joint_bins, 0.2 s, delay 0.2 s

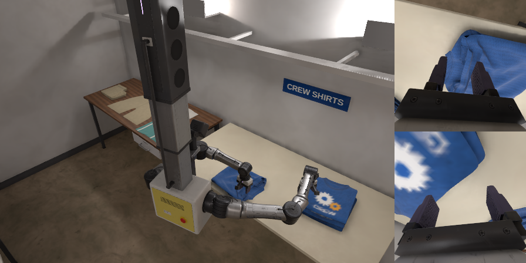R joints 68 66 -56 70 78 -97 -51, 540 -587 131, 4 2 -100, -79 61 -2, 87. L joints 95 -16 -100 79 97 -80 78, 401 -220 114, 0 0 -100, 28 96 0, 46. Torso joints 252. Base. Camera -914 -742 1529, 70 46 -55, 51 -86 -7

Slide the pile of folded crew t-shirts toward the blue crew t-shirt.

130 124 132 99 122 132 158 255 128 128 128 128 128 128 128 125 128 128 128 128
